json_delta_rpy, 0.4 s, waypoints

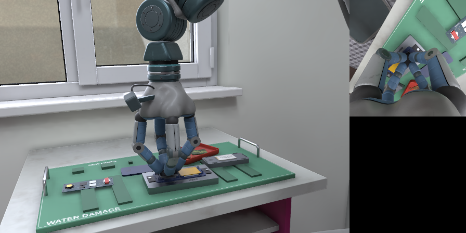R 399 246 49, -1 1 -100, 98 18 0, 13, tips 0 -16 156, 17 0 156, 0 16 156, -17 0 156. Camera -116 274 246, 98 -9 -20, -10 -99 -3

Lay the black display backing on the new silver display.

{"arm": {"position": {"x": 0.4, "y": 0.2, "z": -4.3}, "thumb": {"thumb_x": 0.0, "thumb_y": 0.2, "thumb_z": -0.1}, "index": {"index_x": -1.1, "index_y": 0.0, "index_z": -0.4}, "middle": {"middle_x": 0.0, "middle_y": 0.3, "middle_z": -0.3}, "ring": {"ring_x": 1.0, "ring_y": 0.0, "ring_z": -0.4}}}
